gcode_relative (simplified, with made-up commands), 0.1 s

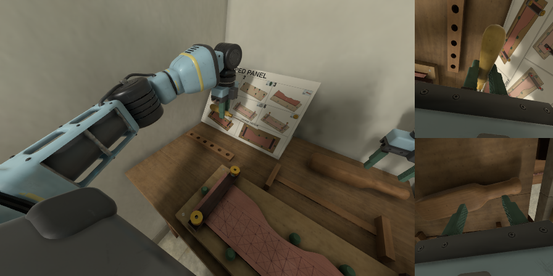R 683 -308 887, 0 0 -100, -13 -99 0, 66. L 682 216 930, -1 -4 -100, 98 -19 0, 19. Base. Head 29 41. Camera 215 40 1231, 66 36 -66, 48 -88 0

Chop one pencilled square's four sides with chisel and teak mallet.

T1 G91 G1 X-0.6 Y-7.5 Z-1.1 A0.0 B0.0 C10.4 S65.6
T2 G91 G1 X0.0 Y0.0 Z0.0 A0.0 B0.0 C0.0 S0.0
